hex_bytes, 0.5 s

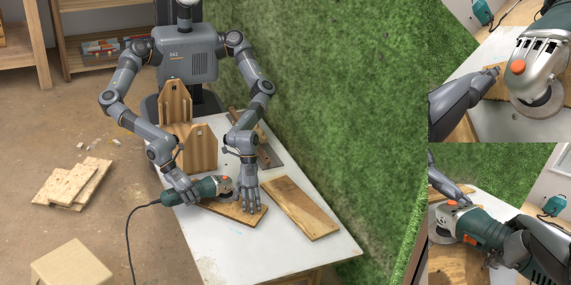R -64 1357 1503, 32 95 6, 51 -12 -85, 38, tips 24 12 126, 26 73 124, 6 60 124, -14 57 119. L 137 1392 1560, -2 99 13, -13 -13 98, 28, tips 58 -103 74, 33 -143 96, 6 -153 101, -22 -145 97. Base. Camera 1711, 1 59 81, 100 -1 0

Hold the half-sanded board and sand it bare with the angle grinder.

800800800800800800C32800800800800800800800800800800800800800800800800800800DC4800800800800800800800800800800800800800800800
